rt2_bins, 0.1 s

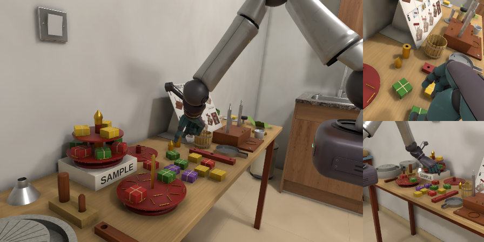R 586 -16 115, 38 4 -92, 9 -100 -1, 30, tips 15 16 124, 15 78 125, 6 43 74, -10 40 66, -21 39 60. Base. Camera 136 725 395, 50 -83 -25, -84 -53 7

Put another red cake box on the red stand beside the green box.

0 117 120 120 127 137 125 175 128 128 128 128 128 128 128 128 128 128 128 128 128 128 128 128 128 128
